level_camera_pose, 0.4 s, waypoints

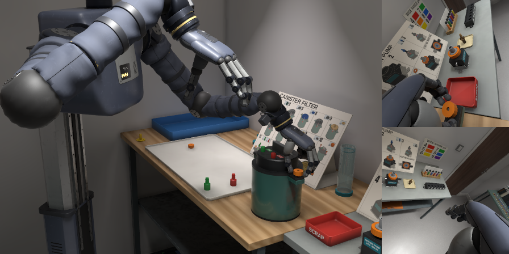R 48 216 865, 0 100 0, 95 0 -31, 96, tips 15 -12 123, 21 106 124, 4 106 125, -13 107 122, -28 104 102. L 317 543 1250, 0 100 -1, -89 0 46, 32, tips 15 -23 124, 24 -71 125, 6 -70 125, -10 -40 65, -21 -39 59. Base. Camera 1578, 0 31 95, 100 1 0
R512554466500600500595500469096t500500500i500500500m500500500r500500500l500500500 L579636563500600499411500546032t500500500i500500500m500500500r500500500l500500500 B500500500

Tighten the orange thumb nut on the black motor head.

L579636562500600500405500467024t501497500i500501500m500501500r500499500
